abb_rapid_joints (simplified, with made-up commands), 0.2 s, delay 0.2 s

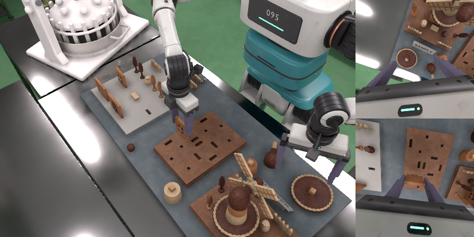R joints 100 10 -105 75 -77 80 -116, 509 -20 132, 0 0 -100, 3 100 0, 63. L joints 107 76 -99 117 -83 95 -109, 380 360 181, 0 1 -100, 50 -86 -1, 128. Torso joints 361. Base. Camera 910 545 997, -36 -53 -77, -78 62 -6
T_ROB_R: MoveAbsJ [100.3,9.7,-104.7,74.7,-76.5,80.5,-115.6], v10, fine, tool0;
T_ROB_R: g_MoveTo 63.0;
T_ROB_L: MoveAbsJ [107.2,76.1,-99.0,116.6,-83.0,95.4,-109.3], v10, fine, tool0;
T_ROB_L: g_MoveTo 128.0;
Set_torso [361.1];
Set_base [0.0,0.0,0.0];

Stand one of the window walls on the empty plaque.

T_ROB_R: MoveAbsJ [96.5,-2.8,-104.3,62.8,-77.5,79.8,-114.4], v300, fine, tool0;
T_ROB_R: g_MoveTo 59.3;
T_ROB_L: MoveAbsJ [107.2,76.1,-98.9,116.6,-83.0,95.4,-109.3], v10, fine, tool0;
Set_base [-0.1,0.0,0.0];
